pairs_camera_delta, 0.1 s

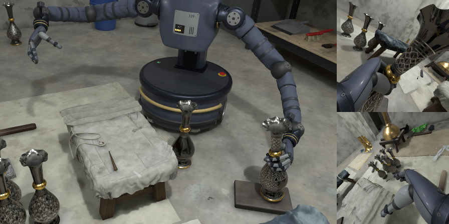R -529 -261 1429, 65 75 -11, -69 54 -48, 96, tips 15 -12 123, 21 106 124, 4 106 125, -13 107 122, -28 104 102. L 393 191 1285, -91 39 -10, -29 -47 83, 0, tips 13 -36 121, 20 -47 123, 4 -52 121, -13 -62 119, -28 -76 108. Camera 1056, 6 -85 -53

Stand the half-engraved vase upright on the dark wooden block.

R: position x=+0 y=+0 z=+0 rotation rx=+0.0 ry=-0.1 rz=+0.1 thumb thumb_x=+0 thumb_y=+0 thumb_z=+0 index index_x=+0 index_y=+0 index_z=+0 ring ring_x=+0 ring_y=+0 ring_z=+0 | L: position x=+0 y=+6 z=+3 rotation rx=-0.3 ry=-0.1 rz=+0.4 thumb thumb_x=+3 thumb_y=-24 thumb_z=-9 index index_x=+0 index_y=+12 index_z=-4 middle middle_x=+0 middle_y=+2 middle_z=+0 ring ring_x=+1 ring_y=+0 ring_z=+1 little little_x=-2 little_y=+5 little_z=+0
